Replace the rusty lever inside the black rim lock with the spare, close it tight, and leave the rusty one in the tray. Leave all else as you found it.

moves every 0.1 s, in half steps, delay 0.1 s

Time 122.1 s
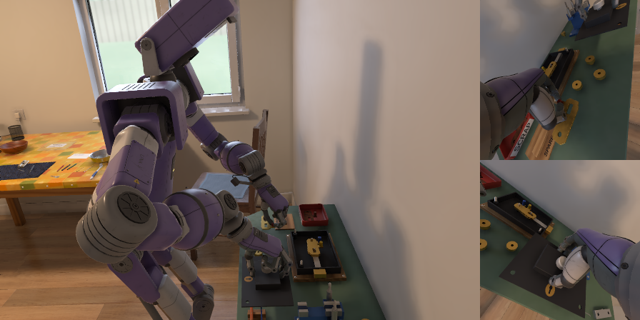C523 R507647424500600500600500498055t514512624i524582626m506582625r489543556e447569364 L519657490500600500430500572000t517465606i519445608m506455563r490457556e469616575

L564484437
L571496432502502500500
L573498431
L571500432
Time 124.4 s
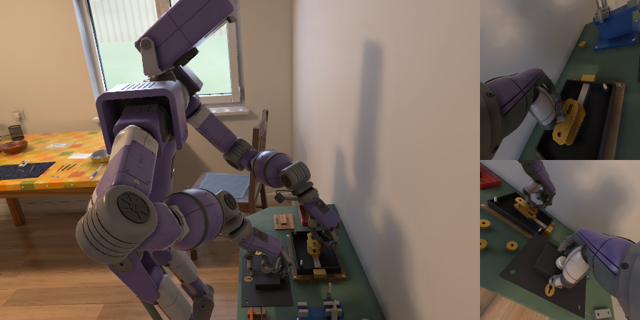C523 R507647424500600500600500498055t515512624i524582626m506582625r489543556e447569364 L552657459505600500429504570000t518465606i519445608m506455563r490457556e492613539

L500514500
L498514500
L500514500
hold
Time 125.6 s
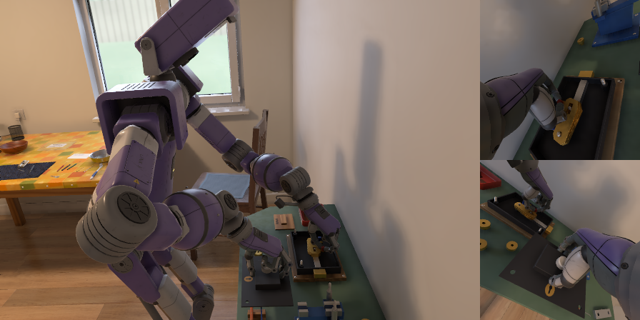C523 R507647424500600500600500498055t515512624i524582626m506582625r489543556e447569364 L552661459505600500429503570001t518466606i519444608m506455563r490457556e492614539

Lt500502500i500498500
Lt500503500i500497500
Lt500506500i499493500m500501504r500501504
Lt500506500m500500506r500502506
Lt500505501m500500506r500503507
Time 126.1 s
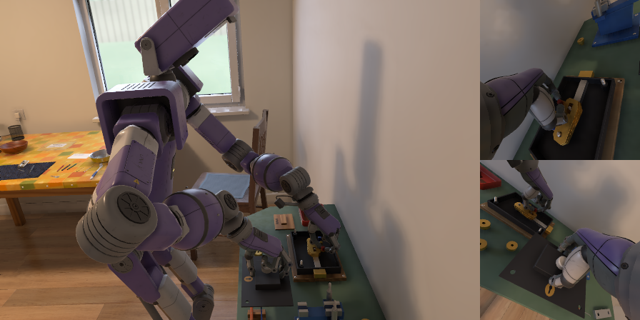C523 R507647424500600500600500498055t515512624i524582626m506582625r489543556e447569364 L552661459505600500429503570007t518469606i518440608m506455564r490457557e492614539

Lt500503501m500500506r500501505
L500492500m500501505r500500504
L498474500m500501504
Rt505542488i498480497 L497458510t500498500
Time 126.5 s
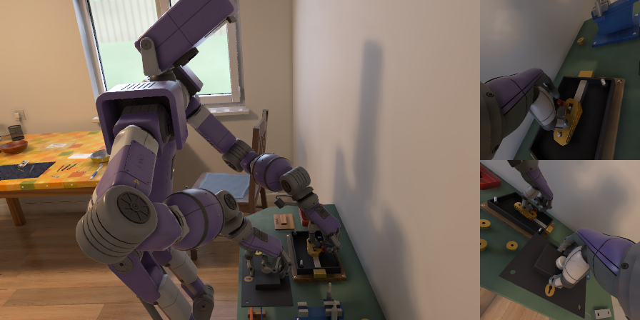C523 R507647424500600500600500498055t515512624i524582626m506582625r489543556e447569364 L552660459505600500429503570014t518474607i518436608m506456572r490460564e492614539

L495456525t500496500
L490458548
L484458571
R503496510 L480458590500500500500
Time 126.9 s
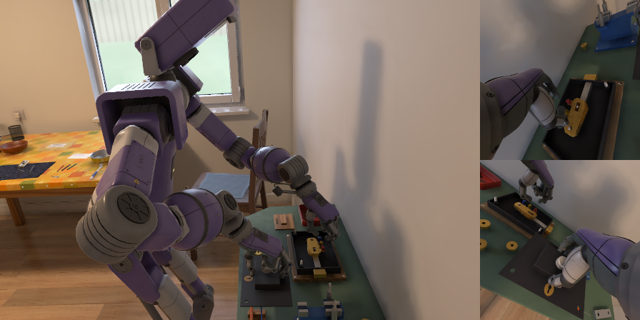C523 R507647424500600500600500498055t516512624i524582626m506582625r489543556e447569364 L551651464505600500429504570010t518471607i518436608m506456574r490459566e492613544

R510496529 L479460596
R521496552 L479464598500500498500
R532496572 L478470602501500496500e469480595
R540496583t502542488 L476478600503498494500e463478594
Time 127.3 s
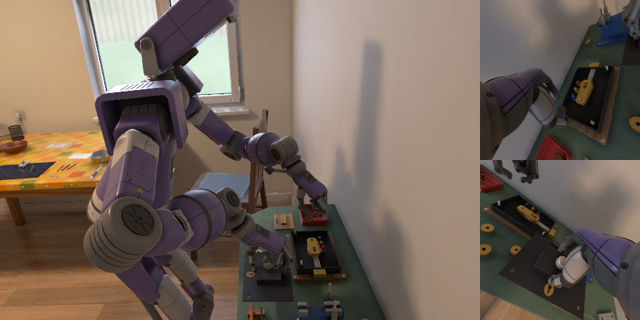C523 R510647429499600500600501497055t517512624i524582626m506582625r489543556e449578367 L547643483506600499428505570010t518471607i518436608m506456574r490459566e488611563

R551496588e553608565 L474482603503498490500
R562494582500500498500e565588574 L472488603503498490500
R568494571e566566572 L474490601502498488500
R578496566e569552573 L472494603502498488500
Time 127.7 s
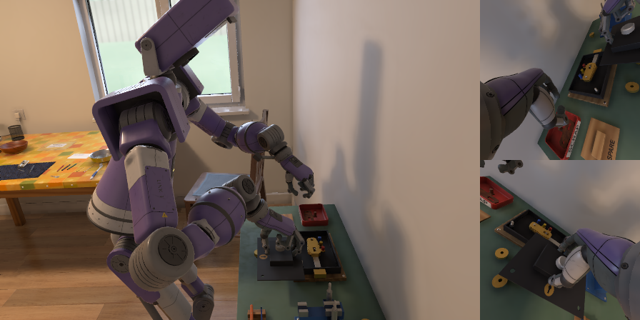C523 R520647447500600500600500497055t516512624i524582626m506582625r489543556e459600380 L541639505513599501428509569010t518471607i518436608m506456574r490459566e477606583

R583496557e568536567 L472494601502498488500
R584494551502500500500e565524564 L472492605502498486500
R577498544e556514555 L472494605502498488500
R559504532e540508543 L474494601502498488500
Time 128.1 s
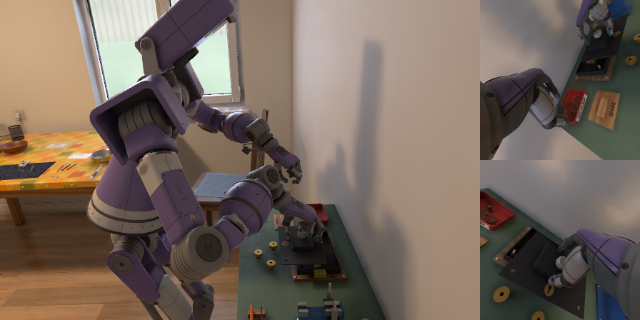C523 R537647459499600500600501497055t516512624i524582626m506582625r489543556e473609395 L536637526523597503428515568010t518471607i518436608m506456574r490459566e462594601

R533514520e520506526 L475492594502498488500
R513518506 L477496580503498490500
Rt501541488i499480497 L482494561501498492500
L489496536
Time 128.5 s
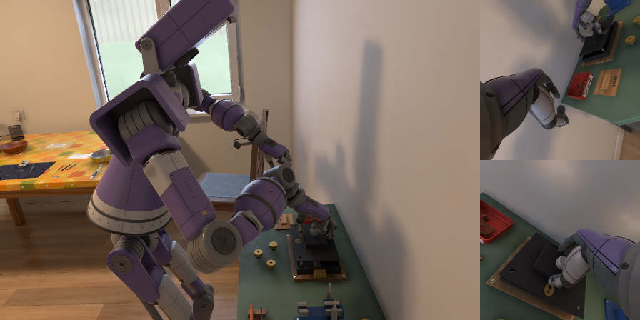C523 R546650464500600501600500497055t516512624i524582626m506582625r489543556e479610402 L531635546532595505429520567010t518471607i518436608m506456574r490459566e449573612

L496500517502500498500
hold
L500500500
hold
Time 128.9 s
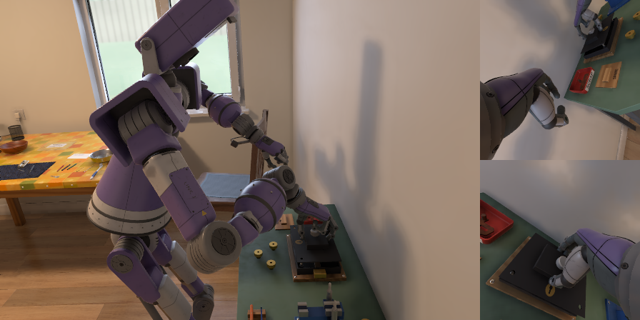C523 R546651464500600501600500497055t514512624i524582626m506582625r489543556e479610402 L530635551534594505429522567010t518471607i518436608m506456574r490459566e448566614

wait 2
R500502502
R500506502500502500500
R498510500
R498512500t504541488
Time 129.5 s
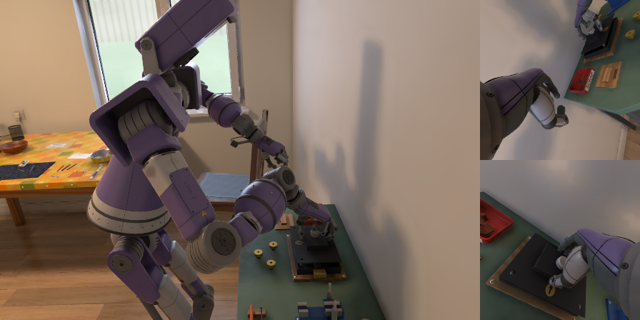C523 R546652464500600501600500497055t514512624i524582626m506582625r489543556e478611402 L530635551534594506429522567010t518471607i518436608m506456574r490459566e448566614

R500516500
R500516500
R500510500
hold
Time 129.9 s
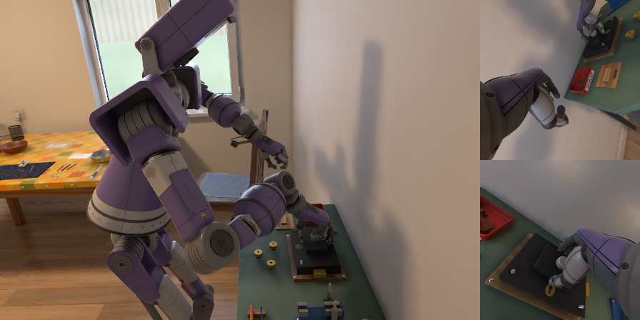C523 R546655464500600501600500496055t515512624i524582626m506582625r489543556e477612402 L530635551534594506429522567010t518471607i518436608m506456574r490459566e448567614

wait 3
R500500500t502522496i499490499m499488497
R500498500t499500500i500499500m500499500
Rt500499500i500501500m500501500
Rt500499500i500502500m500502500
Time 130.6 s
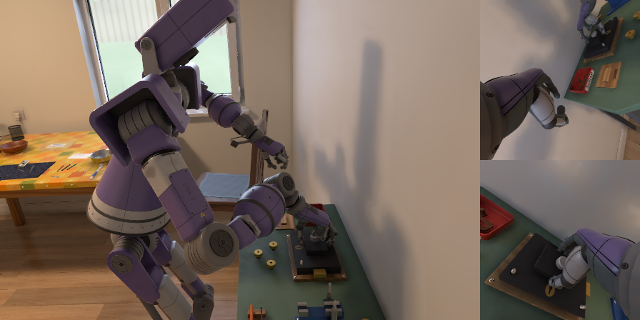C523 R546656464500600501600500496058t514510624i524583626m506583626r489543556e477612403 L530635551534594506429522567010t518471607i518436608m506456574r490459566e448567614

Rt500499500i500502500m500502500
Rt500499500i500503500m500502500
Rt501492500i500507500m500507500r500499504
R500498500t501495500i500505500m500506500r501498506
R500484500t500498500i499502500m500502500r501497507
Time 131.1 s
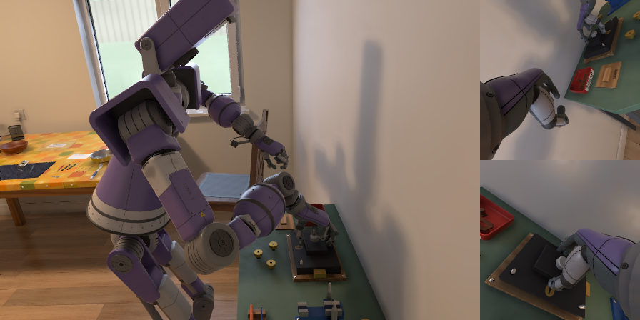C523 R546655464500600501600500496065t515507624i524587626m506587626r489543557e477612403 L530635551534594506429522567010t518471607i518436608m506456574r490459566e448567614

R500466500i499498499m500498500r500499505
R498456500t500502500r500500504
R492458501500496500500t500503500i500501500m500498500r500500503
R475468508500476500500t500508500i500496500m500493500
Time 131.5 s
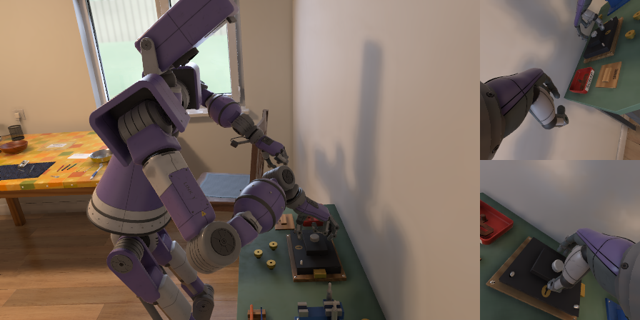C523 R546650464500600501600500496068t515505624i523588625m506588626r490540564e478611402 L530635551534594506429522567010t518471607i518436608m506456574r490459566e448567614

R450484517500452500500t500512500i500490500m500488500e488476457
R425496527498430500500t500512500i500489500m500488500e480468442
R409500531498416500500t500511500i500488500
R404506534500412500500t500503500i500495500m500494500
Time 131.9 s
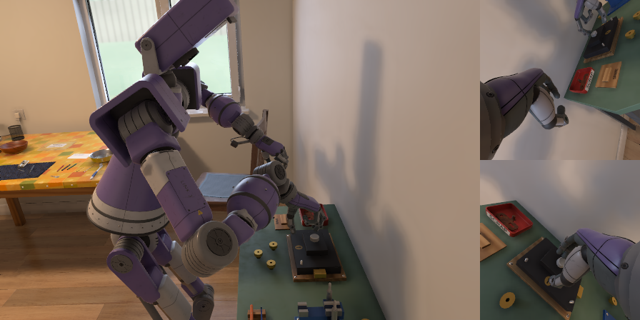C523 R536645468500600500596500527048t515516624i524580625m506577626r490540566e477606394 L530635551534594506429522567010t518471607i518436608m506456574r490459566e448567614

R409516531500416502500t500502500i500495500
R431534524500436502500t500502499m500498499
R459548514502462502500t501513498i500492499m500494498r500501498
R479552507502482502500t500501500i500499500m500499500r500501500
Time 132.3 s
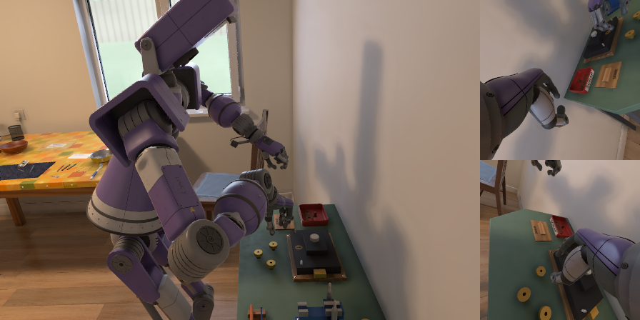C523 R518649474501600499566500575036t515521624i524572626m506572625r490540566e473601386 L530635551534594506429522567010t518471607i518436608m506456574r490459566e448566614

R492546503t501508499i500495499m500496499r500500499
R498528500500498500500t499495501i500503500m500503501r500499501
R500510500
Rr500500501
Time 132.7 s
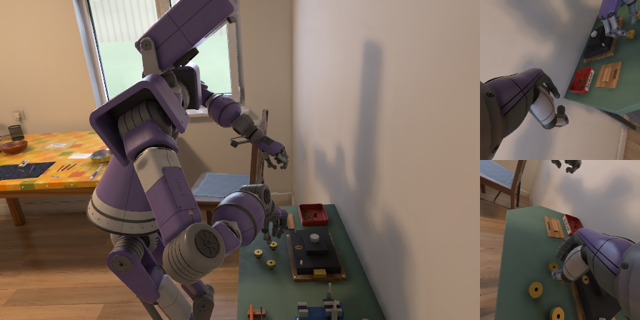C523 R515658475500600500560500580026t516528623i524568625m506568624r490540565e471603387 L530635551534594506429522567010t518471607i518436608m506456574r490459566e448566614

hold
Rt500499500
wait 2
R500512502
R500526502t500503500i500498500m500497500
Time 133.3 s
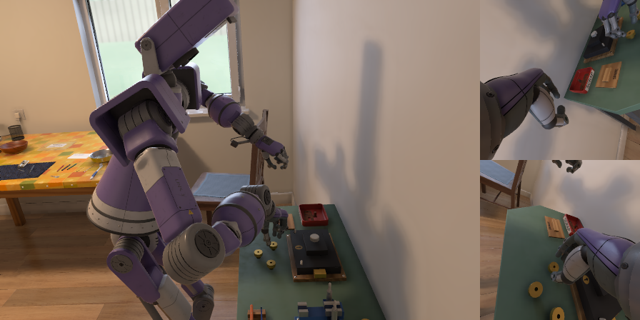C523 R515658475500600500560500580034t515523624i524571625m506571625r490540566e471602387 L530635551534594506429522567010t518471607i518436608m506456574r490459566e448566614

R500532500t500505500i500496500m500495500
R500526498m500495500
R500516500t500504500i500496500m500495500
Rt500504500i500496500m500496500
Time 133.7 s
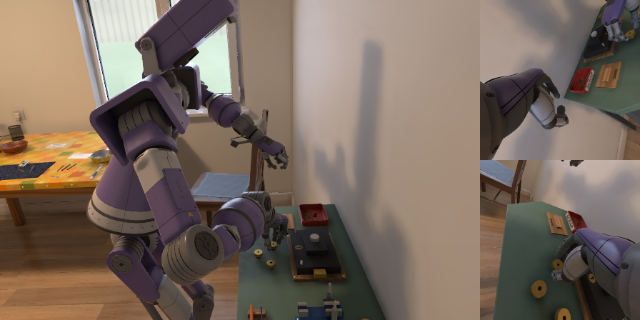C523 R515663475500600500560500580026t515527624i524568625m506567625r490540566e470604388 L530635551534594506429522567010t518471607i518436608m506456574r490459566e448566614

R500500500i500496500m500497500
Rt500503499i500499500m500498499
Rt501512496i499496498m500494497r500500497
Rt502520493i499492497m500490495
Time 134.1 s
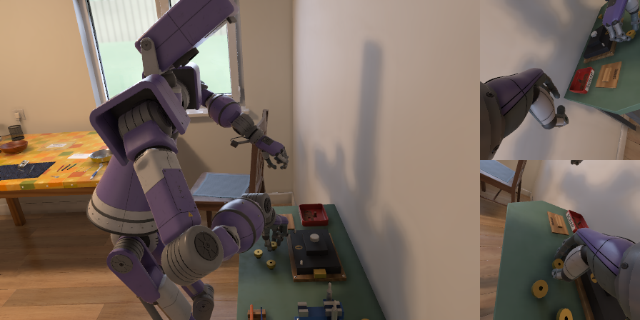C523 R515664475500600500560500580021t515529624i524565625m506564626r490540566e470605388 L530635551534594506429522567010t518471607i518436608m506456574r490459566e448566614

Rr500500497
Rt502520493i499491498m499489496r500500497
R500494500t501521493r500500497
R500484500i498490497m499488496r500500497
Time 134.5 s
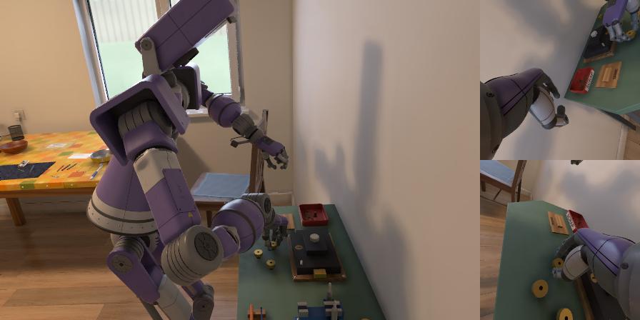C523 R515664475500600500560500580018t516531623i524564625m506564625r490540563e470605388 L530635551534594506429522567010t518471607i518436608m506456574r490459566e448566614

R500468500t501519494i498491497m500489496r500500497
R500452500t500517495m500490496
R504444501500486500500t500515495i499492498m500491496r500501497
R513440504500458500500t500514495i499493498m500492496
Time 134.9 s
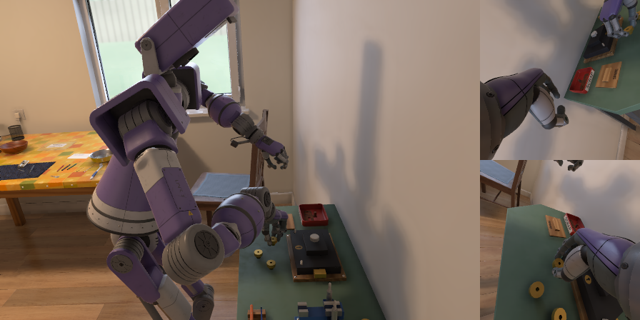C523 R515658475500600500559500580018t516531624i523564625m506563625r490540559e471603387 L530635551534594506429522567010t518471607i518436608m506456574r490459566e448566614

R519456507498434502500t500515495
R523476509498420502500t500517495m500491497r500501499
R528490510500412502500t501519493i499492497m500490496
R528496512502412500500t501521493i499491497m500489496r500502499
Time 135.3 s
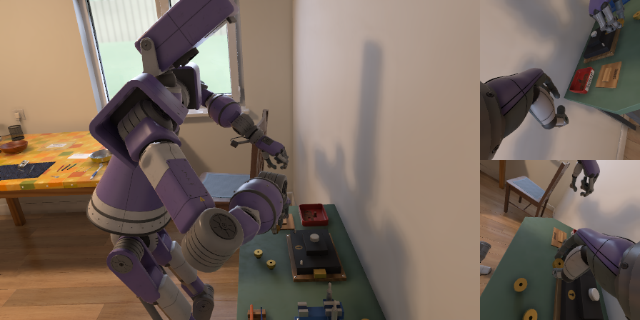C523 R519649476500600499522501598018t515531624i523564625m506563625r490542557e482594387 L530635551534594506429522567010t518471607i518436608m506456574r490459566e448566614

R526498513502412500500t501520493
R524498511500412500500
R524500511500412500500
R526500511500412500500
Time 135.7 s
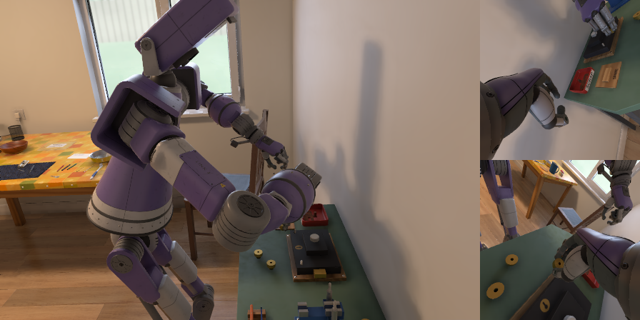C523 R524648478500600500458500591018t515531624i523564625m506563625r490543556e496592398 L530635551534594506429522567010t518471607i518436608m506456574r490459566e448567614

R526500513500410500500
R526500511500410500500t500519494e554478596
R524500511500412500500e545474595
R523500509498418498500e537476590
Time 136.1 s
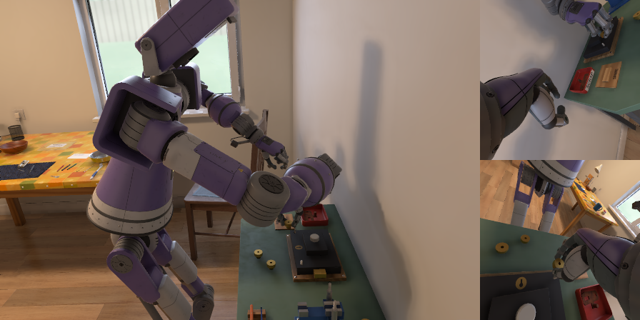C523 R529648480500600501412499547018t515531624i523564625m506563625r490543556e508589417 L530635551534594506429521567010t518471607i518436608m506456574r490459566e448567614

R519506507498432498500
R515512506500452498500t501518494i499493498m500490496
R508512503500472500500t501517494
R504506501500488500500
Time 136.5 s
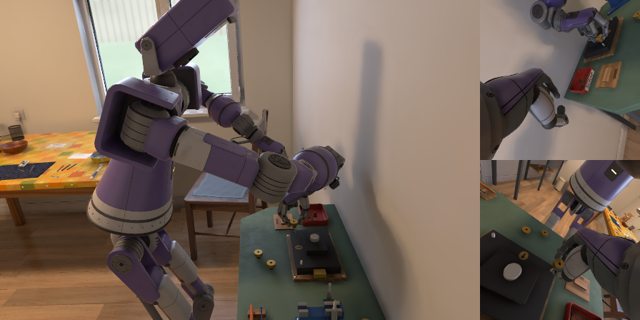C523 R534650482500600500400500497018t514531624i524564625m506563625r490543556e513586434 L530635551534594506429522567010t518471607i518436608m506456574r490459566e448566614

Rt501516495
hold
Rt501517494
hold
hold
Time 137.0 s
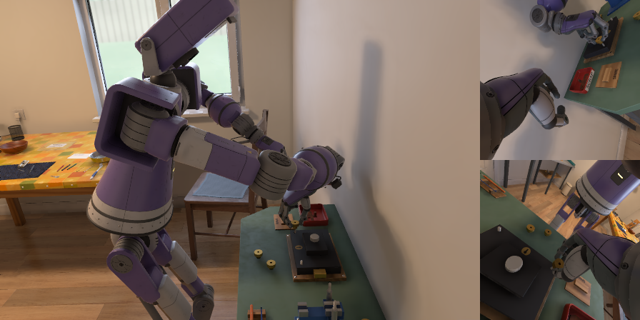C523 R534650482500600500400500494018t515531624i524564625m506563625r490543556e513586435 L530635551534594506429522567010t518471607i518436608m506456574r490459566e448566614

R500504498
R500508498
R500512498
R500512500
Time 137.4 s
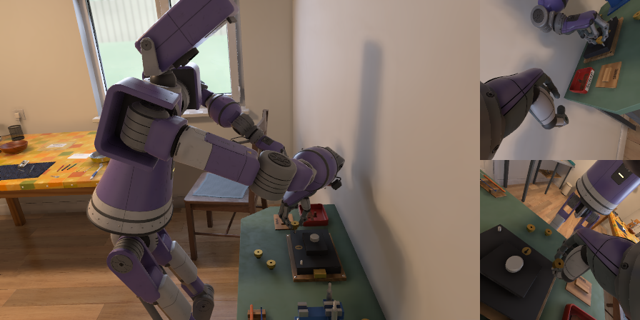C523 R534651482500600500400500494018t515531624i524564625m506563625r490543556e513586435 L530635551534594506429522567010t518471607i518436608m506456574r490459566e448566614

R500514502
R500512502t501518494i499492498m500489495
R498508500
R500502500500500498500
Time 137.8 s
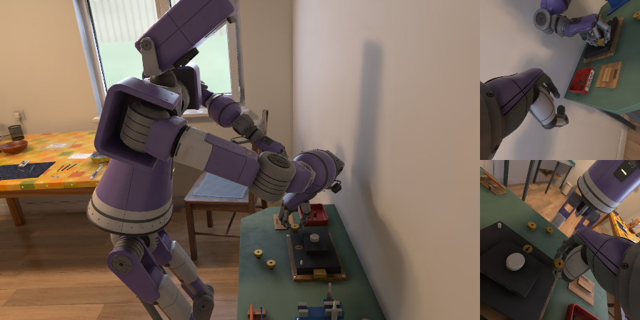C523 R534654482500600500400500494018t515531624i524564625m506563625r490543556e513587436 L530635551534594506429522567010t518471607i518436608m506456574r490459566e448566614

hold
hold
R500502498500544500500
R500502498500590500500e482516430
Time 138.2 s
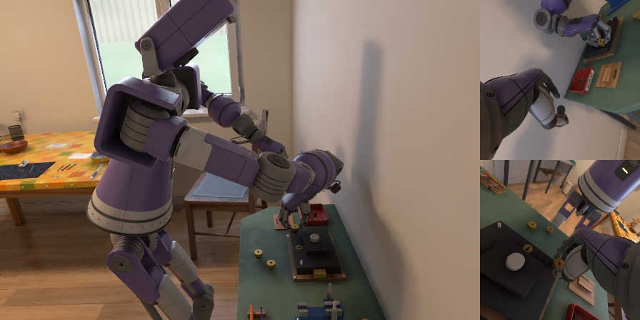C523 R534654482500600500400500494018t515531624i524563625m507563625r490543556e513587436 L530635551534594506429522567010t518471607i518436608m506456574r490459566e448566614

R500502498500608500500t502517495i498493498m499490496
R500502498500612500500
R500500498502612500500
R500500498502612500500e448516402
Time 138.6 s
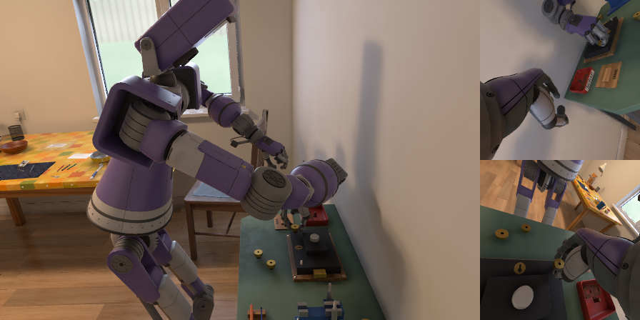C523 R534654482500600499420501560018t514530624i523563625m506563625r490543556e507591419 L530635551534594506429522567010t518471607i518436608m506456574r490459566e448567614

R500502498502614500500t502518494
R500502498502610500500
R498500500502610500500e436528444
R496500503502610500500e418564473
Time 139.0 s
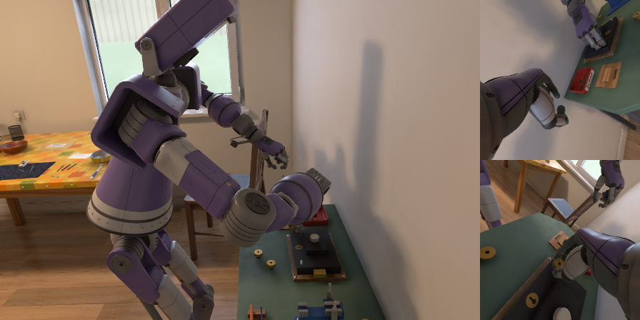C523 R534654482500600499488501599018t515531624i523564625m506563625r490543556e496594401 L530635551534594506429522567010t518471607i518436608m506456574r490459566e448566614

R498500500502612500500e411582500
R498502500500612498500
R500502502500612498500
R500500500500612498500
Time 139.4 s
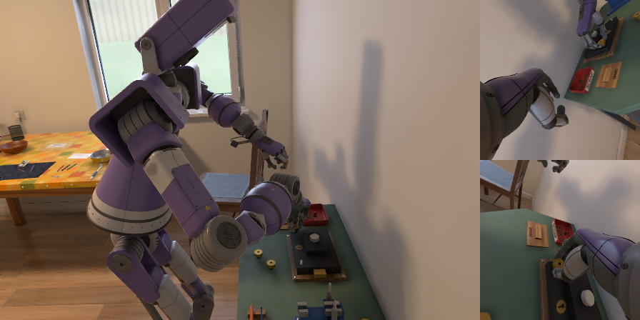C523 R534654482499600500562501578018t514531624i523564625m506563625r490543556e480608399 L530635551534594506429522567010t518471607i518436608m506456574r490459566e448566614

R500500500500612498500
R500500502500612498500
R500500502500612500500
R500500500498610500500t501514496i499494498m500492497e500528613
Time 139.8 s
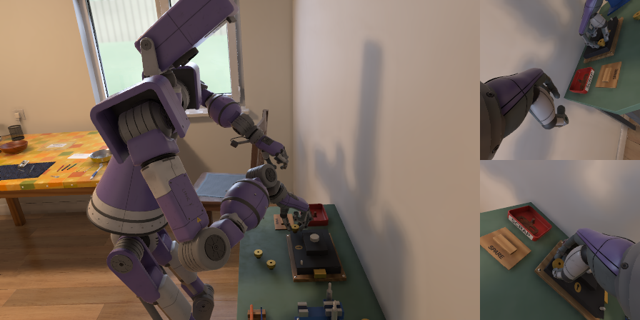C523 R534654482500600501600500508018t515531624i523564625m506563625r490543556e471622416 L530635551534594506429522567010t518471607i518436608m506456574r490459566e448567614

R500500500498614500500t500505499i500498499m500497499
R500500502498604500500t500499500i500501500m500501500e511504610
R498500502498566500500t500499500i500502500m500502500
R500500500498518500500t500499500i500502500m500502500
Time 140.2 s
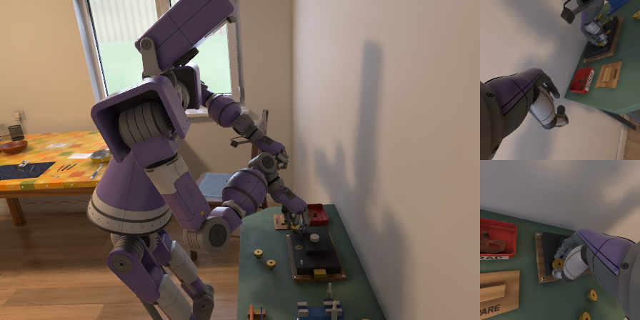C523 R534654482500600501576501436020t515529624i524564625m506564625r490543556e471626440 L530635551534594506429522567010t518471607i518436608m506456574r490459566e448567614

R500500498498458500500t500498500i500502500m500502500
R500498498500414500500t500497500i500503500m500503500
R498498498500394500500t500497500i500502500e502486383
R500498500500388500500m500502500r500499502
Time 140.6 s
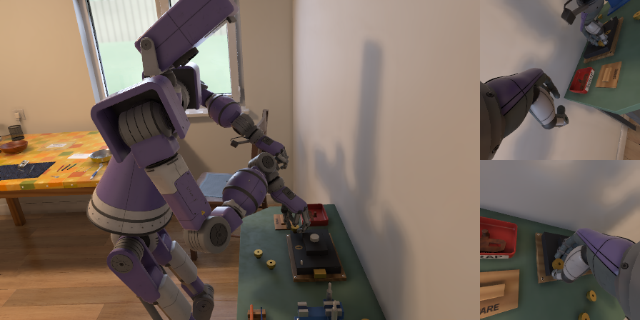C523 R534654482500600500587500451025t514527624i524567625m506567625r490543556e471626434 L530635551534594506429522567010t518471607i518436608m506456574r490459566e448567614

R500498500502388500500t501498500i500501500r500499505
R498498500502386500500m500501500r500499505e523444386
R498498500502386500500r500499505
R500498498502388502500r500499505
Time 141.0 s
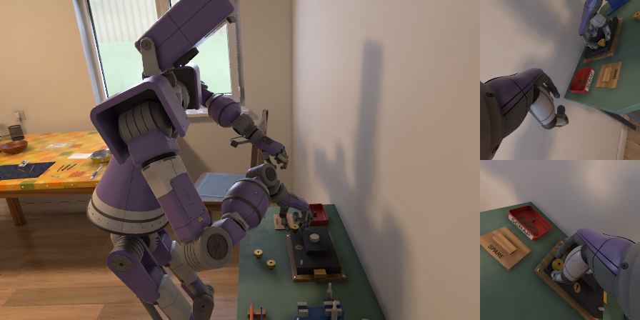C523 R533654482500600499592500539030t515524624i524569625m506569625r490542560e476614405 L530635551534594506429522567010t518471607i518436608m506456574r490459566e448566614

R502498498502388502500r500499504
R502496498502388502500r500499503
R502498500502392502500
R504498499502394502500
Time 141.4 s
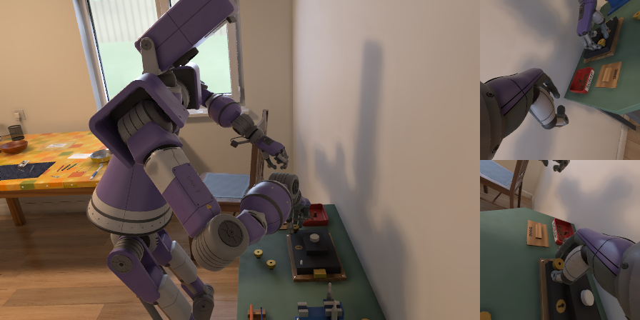C523 R533654482500600499545501589030t515524624i524569625m506570625r490541565e484603398 L530635551534594506429522567010t518471607i518436608m506456574r490459566e448567614

R504498501502392500500
R502496502502390500500
R501496504502388502500
R501498504500388502500
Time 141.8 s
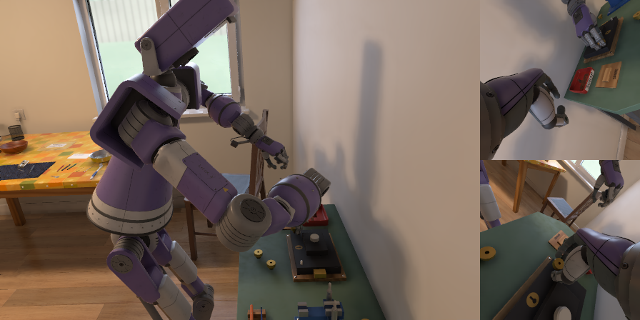C523 R534654482501600499470501595030t515524624i524569625m506570625r490540566e497597405 L530635551534594506429522567010t518471607i518436608m506456574r490459566e448567614

R500500502500390500500
R500502502498390500500t499501500m500498500
R500502502498390500500t499504500i500497500m500495500
R500500502498394500500
